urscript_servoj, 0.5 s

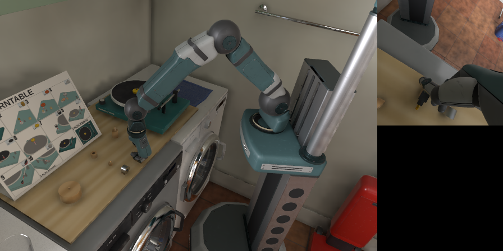R joints -14 39 99 42 -128, 567 94 918, 47 -37 -80, -64 49 -60, 0, tips 62 56 108, 20 47 121, 5 43 114. Torso joints 670. Base. Camera 427 886 1678, -5 -80 -60, -100 0 9
servoj([-0.2523, 0.6846, 1.7296, 0.7350, -2.2285])
rq_move(255)
set_thumb([0.062, 0.056, 0.108])
set_index([0.020, 0.047, 0.121])
set_middle([0.005, 0.043, 0.114])
set_torso([0.670])
set_base([0.000, 0.000, 0.0000])

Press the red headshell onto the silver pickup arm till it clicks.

servoj([-0.2380, 0.7371, 1.7203, 0.6895, -2.2278])
set_base([0.000, 0.000, -0.0001])
